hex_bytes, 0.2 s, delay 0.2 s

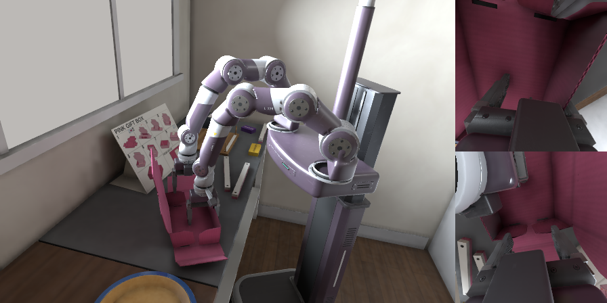R -119 645 980, -1 100 -4, -97 -2 -24, 81. L -47 714 879, 1 100 -3, 97 0 24, 87. Base. Camera 1529, 3 44 90, 100 -7 0

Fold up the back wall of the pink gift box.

7FE80B81F80B7F9805B3F800800800800800800153800800800
